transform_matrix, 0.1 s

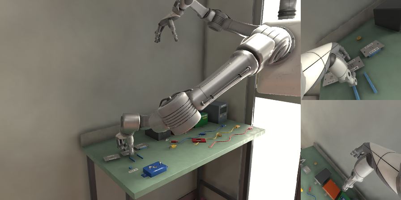R 619 11 563, 0 0 -100, 100 0 0, 104, tips 9 -10 133, 25 112 135, 7 113 135, -11 113 131. L 654 326 10, -4 -11 -99, -93 36 -1, 30, tips 15 -20 122, 16 -86 126, 7 -47 80, -11 -43 71. Camera -36 1087 522, 57 -79 -23, -82 -58 -2
right matrix: 0.000 1.000 -0.002 0.619 1.000 0.000 -0.002 0.011 -0.002 -0.002 -1.000 0.563; gripper: 0.104; thumb: 0.009 -0.010 0.133; index: 0.025 0.112 0.135; middle: 0.007 0.113 0.135; ring: -0.011 0.113 0.131
left matrix: -0.356 -0.934 -0.036 0.654 -0.927 0.357 -0.114 0.326 0.120 -0.007 -0.993 0.010; gripper: 0.030; thumb: 0.015 -0.020 0.122; index: 0.016 -0.086 0.126; middle: 0.007 -0.047 0.080; ring: -0.011 -0.043 0.071

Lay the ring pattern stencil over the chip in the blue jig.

right matrix: 0.000 1.000 -0.002 0.619 1.000 0.000 -0.001 0.011 -0.001 -0.002 -1.000 0.563
left matrix: -0.356 -0.934 -0.035 0.656 -0.927 0.358 -0.114 0.325 0.119 -0.008 -0.993 0.011; gripper: 0.028; thumb: 0.015 -0.021 0.122; index: 0.016 -0.083 0.124; middle: 0.007 -0.047 0.081
